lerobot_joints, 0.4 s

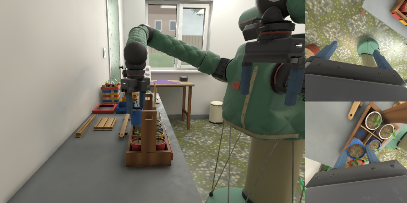R joints 116 22 -111 105 -69 74 -45, 706 53 157, 1 0 -100, -86 -50 -1, 53. L joints 110 82 -82 135 -68 107 -123, 472 398 270, 0 0 -100, 0 -100 0, 110. Torso joints 530. Base. Camera 850 718 351, -29 -93 -23, -95 30 1
{"right_j1.pos": 116.1, "right_j2.pos": 21.8, "right_j3.pos": -111.3, "right_j4.pos": 104.6, "right_j5.pos": -69.3, "right_j6.pos": 73.7, "right_j7.pos": -44.8, "right_grip.pos": 48, "left_j1.pos": 110.1, "left_j2.pos": 81.7, "left_j3.pos": -82.2, "left_j4.pos": 135.1, "left_j5.pos": -68.0, "left_j6.pos": 107.0, "left_j7.pos": -123.0, "left_grip.pos": 100, "t1.pos": 530.0, "forward.pos": 0.0, "left.pos": 0.0, "turn_left.pos": 0.0}

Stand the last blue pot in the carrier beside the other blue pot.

{"right_j1.pos": 115.2, "right_j2.pos": 23.7, "right_j3.pos": -113.3, "right_j4.pos": 108.5, "right_j5.pos": -71.7, "right_j6.pos": 71.4, "right_j7.pos": -43.1, "right_grip.pos": 46, "left_j1.pos": 110.1, "left_j2.pos": 81.7, "left_j3.pos": -82.2, "left_j4.pos": 135.0, "left_j5.pos": -68.1, "left_j6.pos": 107.0, "left_j7.pos": -123.2, "left_grip.pos": 100, "t1.pos": 529.1, "forward.pos": -0.1, "left.pos": -0.1, "turn_left.pos": 0.0}
